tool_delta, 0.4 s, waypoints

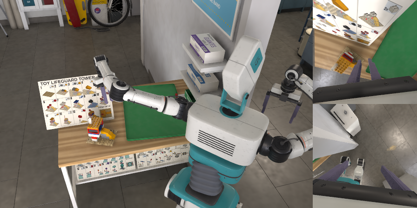R 635 943 1068, 0 100 0, 84 0 -54, 128. L -267 1060 1317, 11 98 -14, 75 1 66, 27. Base. Camera 1246, 1 64 77, 100 -2 0

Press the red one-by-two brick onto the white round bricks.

R500500500500500500500 L507644497502502519500 B500500500
